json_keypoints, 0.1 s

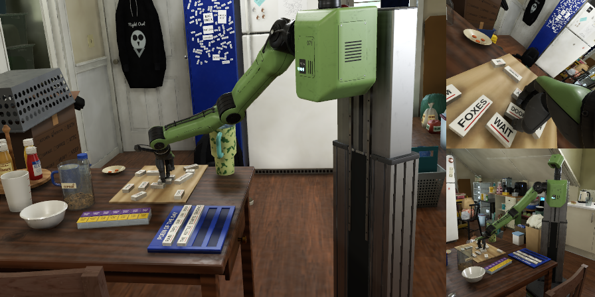R 379 -619 30, 0 -1 -100, -47 -88 1, 30, tips 15 25 124, 24 69 125, 6 69 125, -10 40 66. Base. Camera 886 1095 653, -39 -88 -28, -90 43 -7
{"arm": {"points": [379.9, -617.7, 149.9, 391.2, -596.8, 29.7, 367.7, -640.5, 30.1], "thumb": [15.2, 24.7, 124.1], "index": [23.6, 69.4, 125.3], "middle": [6.3, 69.2, 125.4], "ring": [-10.0, 39.8, 65.6]}, "base": [0.0, 0.0, 0.000]}

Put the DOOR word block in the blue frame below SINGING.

{"arm": {"points": [379.9, -618.2, 146.4, 391.3, -597.1, 26.2, 367.7, -640.8, 26.6], "thumb": [15.2, 24.1, 124.6], "index": [23.6, 69.8, 125.3], "middle": [6.3, 69.3, 125.7], "ring": [-10.0, 39.8, 65.7]}}
